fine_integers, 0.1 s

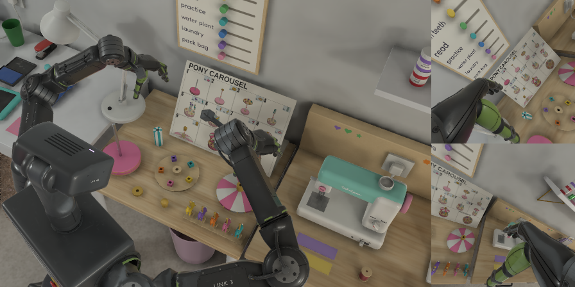R 480 -132 362, 0 0 -100, 100 0 0, 96, tips 15 -12 123, 21 106 124, 4 106 125, -13 107 122, -28 104 102. L 485 303 308, 0 0 -100, -100 0 0, 96, tips 15 12 123, 21 -106 124, 4 -106 125, -13 -107 122, -28 -104 102. Base. Camera -104 -564 1329, 45 43 -78, 72 -69 3
48026,-13207,36189,-22225,-22198,-38,9600,1493,-1203,12306,2112,10564,12424,395,10632,12533,-1255,10667,12163,-2815,10435,10223,48512,30343,30770,-22208,22209,-13,9600,1509,1202,12308,2108,-10566,12423,401,-10619,12530,-1251,-10691,12154,-2811,-10437,10222,0,0,0

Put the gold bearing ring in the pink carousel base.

48322,-12992,36060,-22218,-22204,25,9600,1492,-1200,12307,2112,10562,12425,393,10631,12533,-1256,10666,12164,-2816,10434,10224,48798,30545,30559,-22253,22216,10,9600,1508,1201,12308,2108,-10566,12423,401,-10619,12530,-1251,-10691,12154,-2811,-10437,10222,-43,-30,2
